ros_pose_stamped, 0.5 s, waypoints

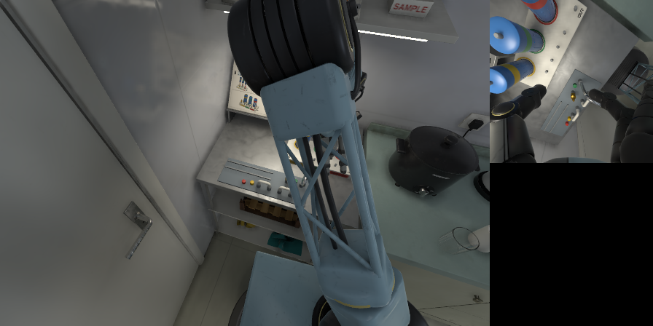R 626 76 1014, -2 -3 -100, -93 -37 3, 78, tips 0 -59 176, 30 125 157, 0 42 173, -30 125 157. Base. Camera 11 222 1673, 57 15 -81, 25 -97 0
pose: {position: {x: 0.6259, y: 0.0765, z: 1.0143}, orientation: {x: 0.828, y: -0.560, z: 0.001, w: 0.018}}
gripper: {position: 0.0783}
thumb: {thumb_x: 0.0000, thumb_y: -0.0594, thumb_z: 0.1758}
index: {index_x: 0.0303, index_y: 0.1249, index_z: 0.1566}
middle: {middle_x: 0.0000, middle_y: 0.0422, middle_z: 0.1726}
ring: {ring_x: -0.0303, ring_y: 0.1247, ring_z: 0.1567}
base: {forward: 0.0000, left: 0.0000, turn_left: 0.000}

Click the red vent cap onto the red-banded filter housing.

pose: {position: {x: 0.5958, y: 0.1523, z: 0.9859}, orientation: {x: 0.846, y: -0.533, z: -0.006, w: 0.010}}
gripper: {position: 0.0423}
thumb: {thumb_x: 0.0000, thumb_y: -0.0405, thumb_z: 0.1637}
index: {index_x: 0.0303, index_y: 0.1246, index_z: 0.1564}
middle: {middle_x: 0.0000, middle_y: 0.0224, middle_z: 0.1596}
ring: {ring_x: -0.0303, ring_y: 0.1248, ring_z: 0.1566}
base: {forward: 0.0005, left: 0.0000, turn_left: 0.000}
